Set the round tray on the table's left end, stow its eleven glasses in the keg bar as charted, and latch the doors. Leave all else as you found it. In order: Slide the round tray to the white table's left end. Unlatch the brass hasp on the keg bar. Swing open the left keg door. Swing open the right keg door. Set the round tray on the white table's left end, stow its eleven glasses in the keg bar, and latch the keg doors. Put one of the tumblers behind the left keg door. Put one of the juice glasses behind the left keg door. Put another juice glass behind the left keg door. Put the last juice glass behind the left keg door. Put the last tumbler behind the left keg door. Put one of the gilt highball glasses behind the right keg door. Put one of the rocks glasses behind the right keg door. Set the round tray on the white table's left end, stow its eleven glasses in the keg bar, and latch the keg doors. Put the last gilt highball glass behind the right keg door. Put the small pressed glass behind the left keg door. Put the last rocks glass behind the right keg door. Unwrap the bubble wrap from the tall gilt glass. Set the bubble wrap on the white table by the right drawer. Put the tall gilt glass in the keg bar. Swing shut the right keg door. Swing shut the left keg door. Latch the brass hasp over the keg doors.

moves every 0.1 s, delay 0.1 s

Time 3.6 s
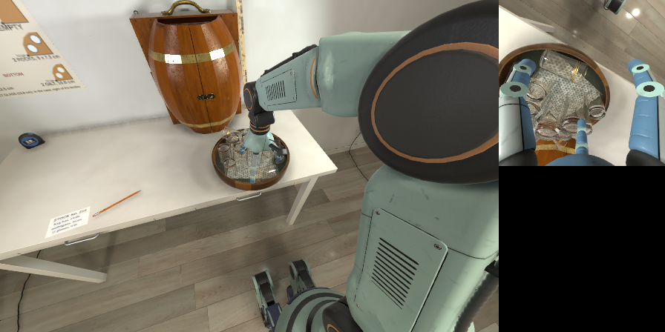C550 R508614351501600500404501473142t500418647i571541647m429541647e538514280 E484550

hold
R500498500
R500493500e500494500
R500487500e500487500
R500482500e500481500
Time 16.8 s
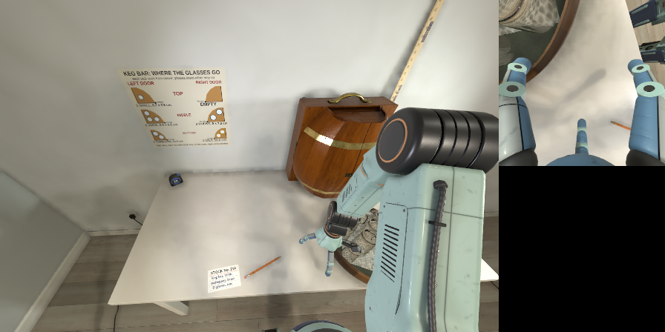C543 R574682318499600491413495450142t500415645i571541647m429541647e567536303 E497543

R496502498499498501500t500522506
R496502498t500522506
Rt500522506
hold
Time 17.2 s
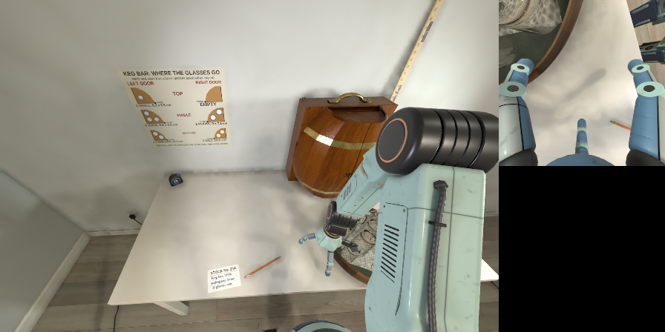C543 R574682319499600492413495450142t500416646i571541647m429541647e566536303 E497543

Rt500523506
hold
hold
Rt500523507
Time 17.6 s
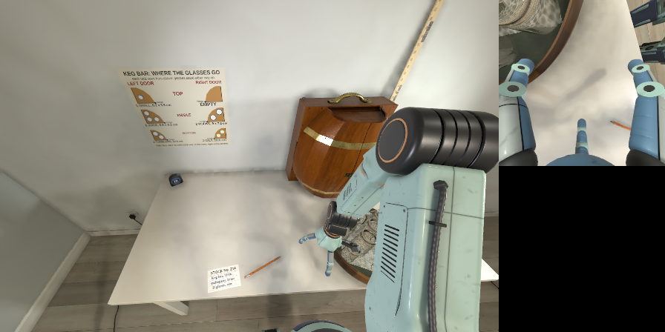C542 R574682319499600492413495450142t500417646i571541647m429541647e566536303 E497543

Rt500524507
hold
R497500498
R501493499t500524506
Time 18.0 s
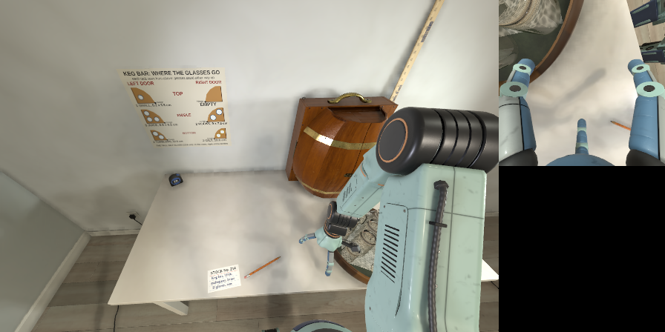C543 R574682319499600492413495450142t500418647i571541647m429541647e566535303 E497543

R506484499
R508470497500496502500
R510460496502493501500t500511502
R517459496504490501500t500489497
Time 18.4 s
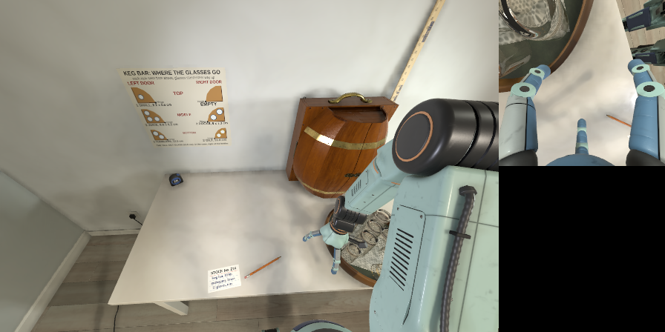C542 R578670318498600493416494445133t500440652i571541647m429541647e567527293 E497543

R526463499505488501500t500481495
R535470507505489500500t500482495
R540477516504491498500
R544485524503494497500
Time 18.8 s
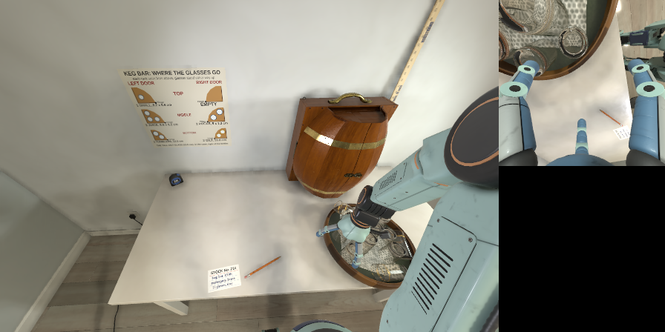C542 R592657321499600500426499433142t500419647i571541647m429541647e569520282 E497543

R545490527502498497500
R546495527501501497500
R548497526500503496500
R548500524499505496500
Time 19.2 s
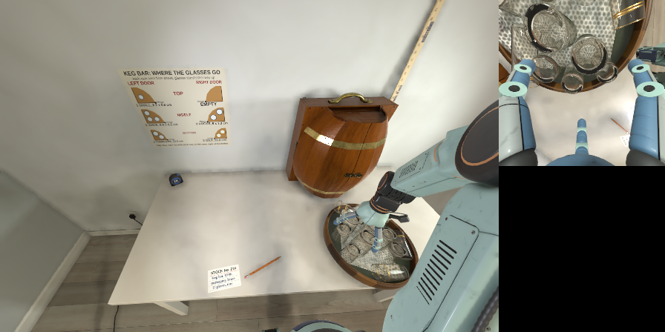C542 R612654332503600501426503433142t500418647i571541647m429541647e577525286 E497543

R550501522499506496500
R552503518499509496500
R552505514499511497500
R552506508500514498500
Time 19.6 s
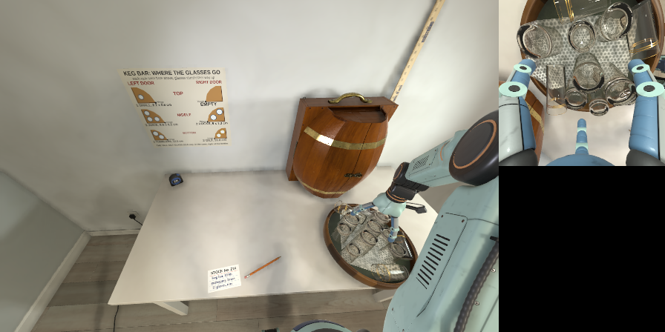C543 R634655340507600498418505442142t500418647i571541647m429541647e588534293 E497543

R552507501501517498500
R551507493502520500500
R551507487503523502500
R552506484505524503500
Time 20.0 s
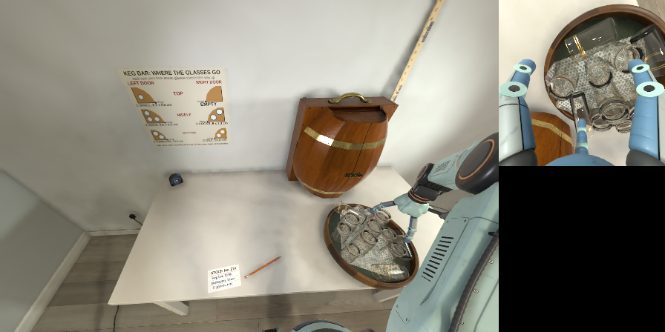C543 R657658338506600498405505469142t500418647i571541647m429541647e601543293 E497543

R552504483505523503500
R551502486505518501500
R552502489504514500500
R553502490502511498500
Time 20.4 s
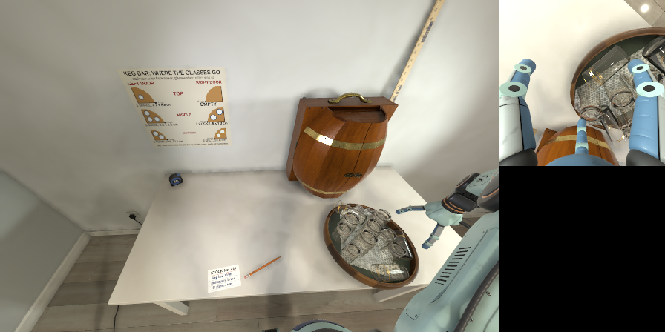C542 R679659332503600504400503498142t500418647i571541647m429541647e615553289 E497543

R548503491501508497500
R528502495
R509501498500501499500
hold
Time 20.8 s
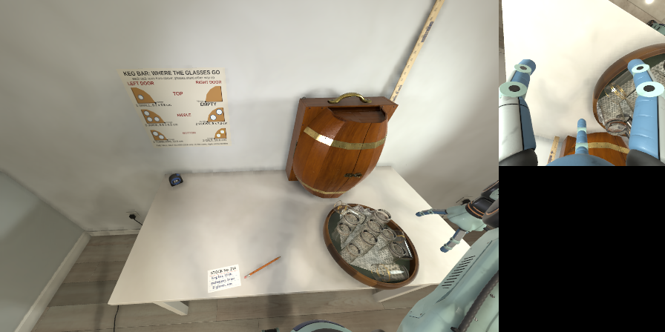C542 R692660330505600504400505505142t500418647i571541647m429541647e621561287 E497543

hold
R500500501
hold
R499508506500497499500
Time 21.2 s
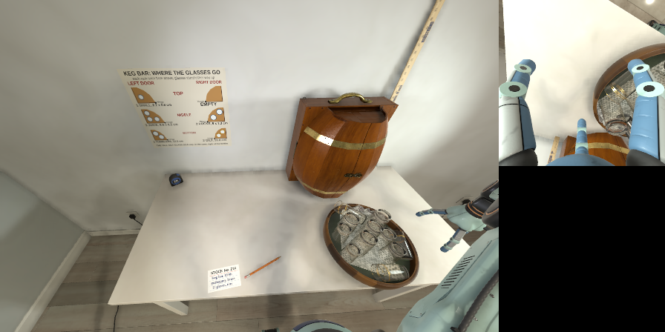C542 R692660330506600504400505505142t500418647i571541647m429541647e621561287 E497543

R499521516500492499500
R498532517500492500500
R498539510499495501500
R497539503499498501500
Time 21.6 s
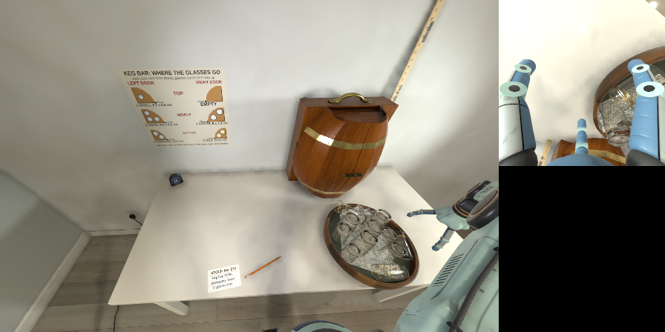C543 R692672335505600504400505496142t500418647i571541647m429541647e623571291 E497543

R496535500499499501500
R494528500499500502500
R491521500
R486513498499501502500
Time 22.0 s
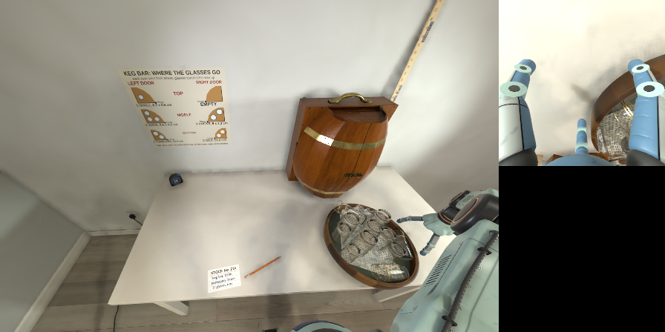C543 R689685335503600502400503495142t500418647i571541647m429541647e624579293 E497543

R481506495498503502500
R478502492499504501500
R475501489499505501500
R467502486499507502500i501505499m501504500
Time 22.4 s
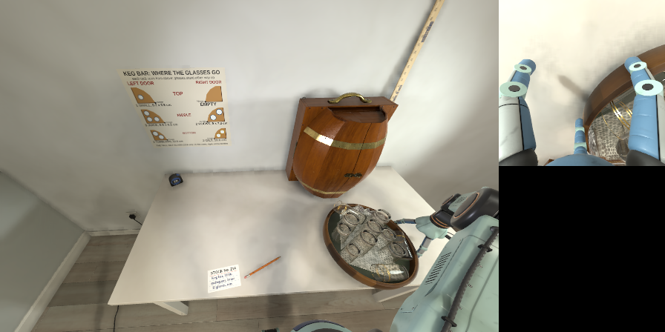C543 R681686332501600501400501500142t500418647i571533648m427535647e621572293 E497543

R461502484499509501500i500509498m501505499
R457502482499510501500i501512498m502508499
R455502481500511500500i501514497m501506499
R454501481500512500500i501515497m501507500
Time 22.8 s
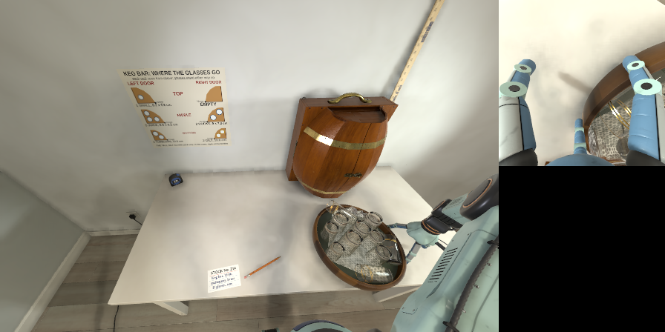C542 R665686325500600501401500514142t500418647i571533648m427537647e616560293 E497543

R453501482499513500500i501515496m502507499
R452501484499513501500i501515496m503508499
R452501486500513501500i502514496
R451501488500513500500i502514496m503506500
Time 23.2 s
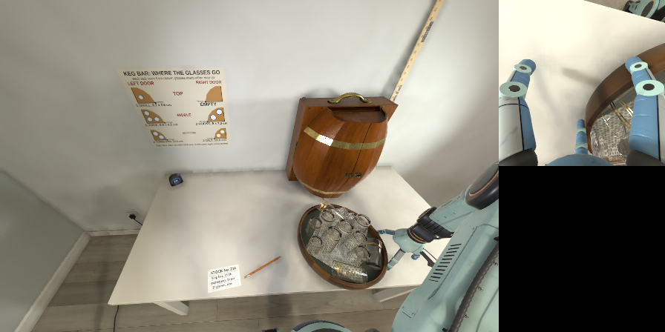C542 R647687318500600501405500531142t500418647i572537647m428542646e608550292 E497543

R450500491499513500500i501514496
R451500494499513501500i500514496
R451500497499513502500i500515496
R451500501498513502500m503502501
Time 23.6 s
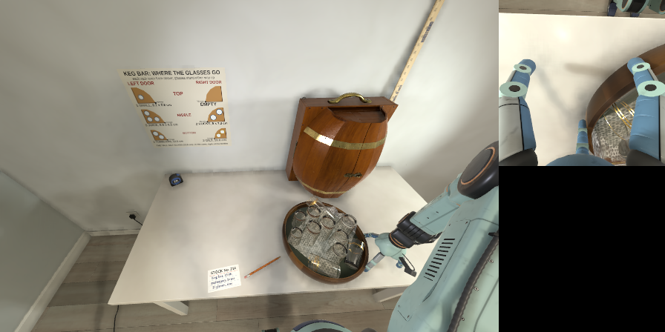C542 R627687315500600500411500546142t500418647i572539646m429544646e600544295 E497543

R450500503497513502500i500514497m503501501
R451500504497513502500i500514497m503500501
R452499505497513501500i500514497m502500501
R451499505497514501500m502499500
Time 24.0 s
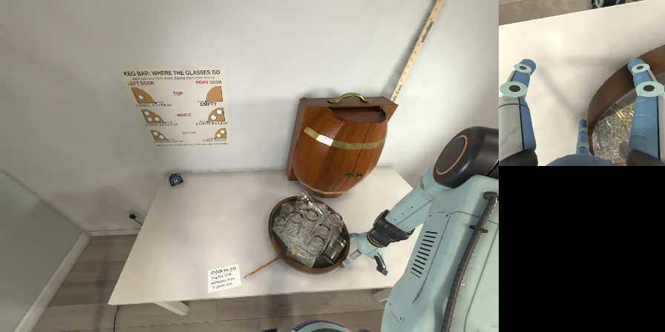C542 R607687316499600497420501561142t500418647i571540647m430543647e589541300 E497543

R452499504497515501500
R454499503497516501500m501499500
R458499502497515500500i501514495
R460498500497514500500i502514495
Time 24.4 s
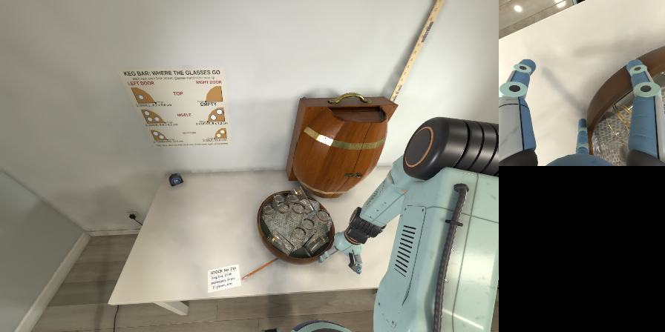C542 R588687316498600493434504575142t500418647i569541648m431542647e578540304 E497543

R462498500498514500500m499499500
R463499500498514500500i505513494m499499500
R464499500498514499500
R479499499i506513494
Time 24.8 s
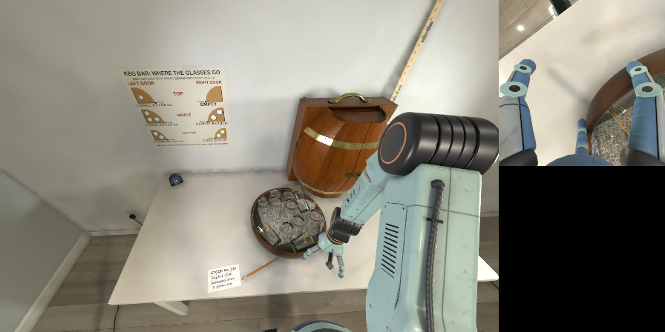C542 R573686315498600490448507585142t500418647i568542647m429540646e567539306 E497543

R500499497499502501500i506512494
R519500503500493502500
R530501514502485502500i503508496
R535502524504480502500i501501499
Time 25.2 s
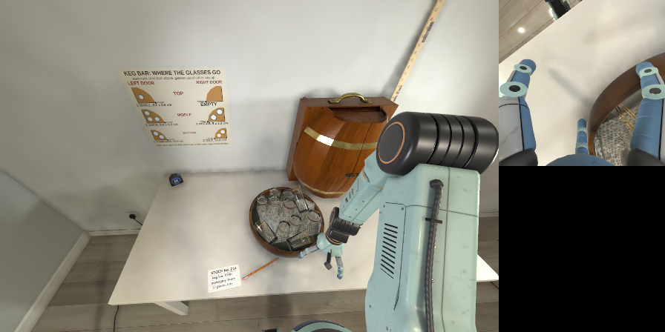C542 R578686316498600491439506579142t500418647i574553642m429541646e571539305 E497543

R535502531505477501500i497497502
R533501536505475500500i496495504
R530501540505474499500i497491504
R526500544504474499500i499491503
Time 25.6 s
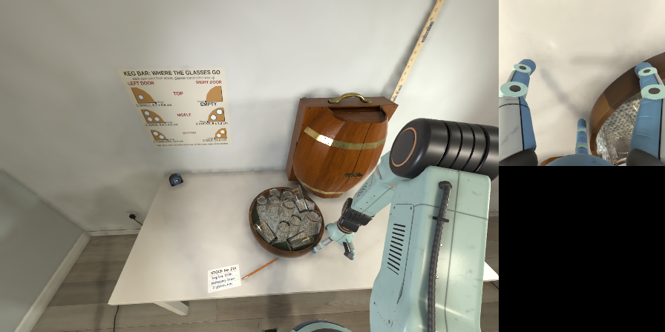C542 R593687331499600497415500552142t500418647i572548645m429541647e578543306 E497543

R520500544503475499500i499493502
R514500541502477499500
R505500534501482499500
R495500524501489500500
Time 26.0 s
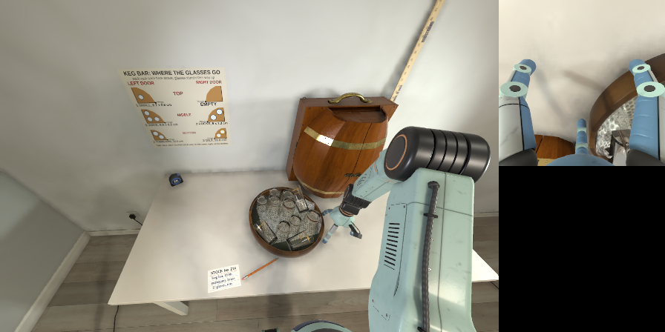C543 R599687348500600499402500521142t500418647i571541646m429541647e580549310 E497543

R485499515501495500500
R478500508
R472500506
R465501505500503500500i500506499m499505499
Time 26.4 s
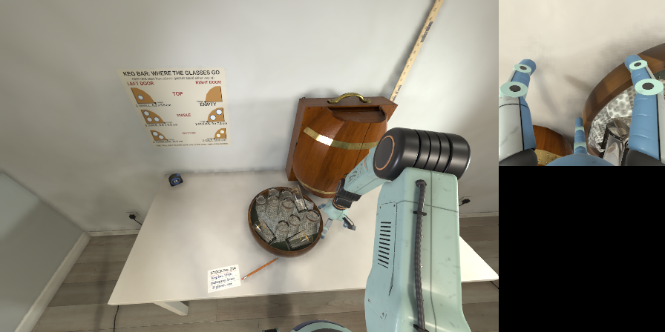C542 R591687354500600500401500516142t500418647i573533647m429534648e574549313 E497543

R459501502500504500500i500508499m498506499
R457501496500506499500i499510499m498507499
R456501491500509499500i499511498m499508498
R457501486500511500500i500513498m500508498
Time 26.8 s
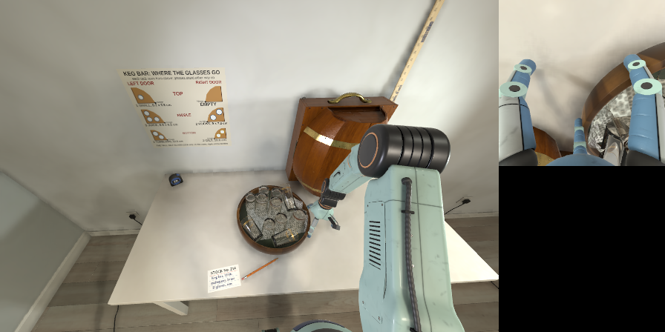C542 R575686352500600500403500524142t500418647i572532648m427536647e565547313 E497543

R459501483500512500500i500514497m501509498
R462501481500512499500i501514497m501509499
R465500481499511499500i500514497m503509499
R468500481499511500500i500514497
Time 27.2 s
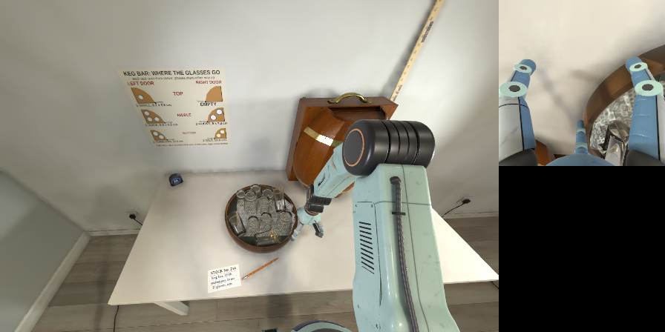C542 R560687345500600499408500539142t500418647i572539647m424542645e557544312 E497543

R470500482500511500500i499513497m506506501
R483500487m507505501
R502500496499500500500m508504502
R515500511499491500500m508502502
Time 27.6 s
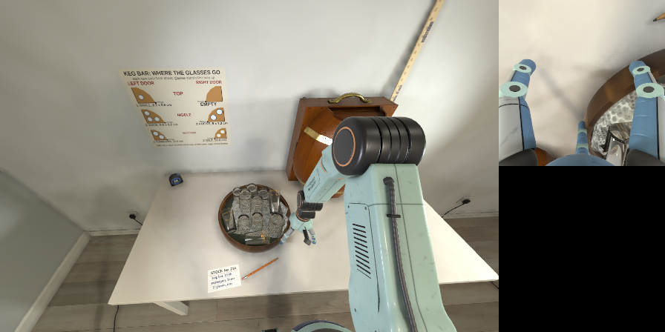C542 R555687340500600499411501546142t500418647i571547645m428546645e553542311 E497543

R519501527501484500500i499506498m506500502
R517501538501479500500i498502499m501497501
R513500545501476500500i500493502m497495500
R508500549501474500500i499493502
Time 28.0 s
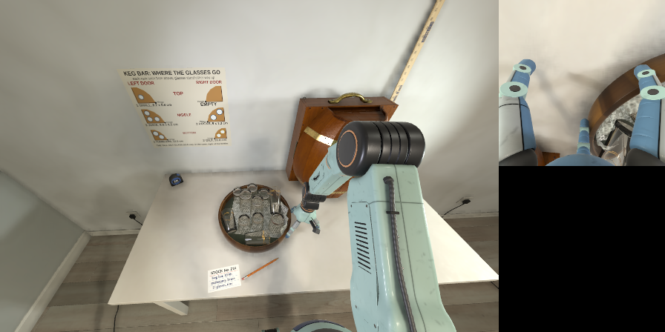C542 R562687355500600500402500518142t500418647i570550644m432544647e557548315 E497543

R503500550501475500500i501491502
R498500545500477500500
R494500538501480500500
R493500524501487500500
